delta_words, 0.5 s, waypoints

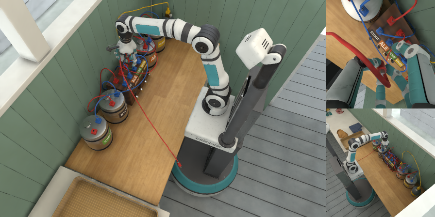R -205 993 927, -7 100 3, 45 1 89, 11, tips 0 -12 146, 45 -14 151, 8 12 147, -8 11 146, -46 -15 151. Base. Camera 1395, 0 86 51, 100 0 0

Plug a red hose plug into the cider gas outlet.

R left 50 down 48 away 134 tipaway 3 cw 9 tipleft 4 open 15t500534470i500500500m480471473r520472474l500500500 B500500500
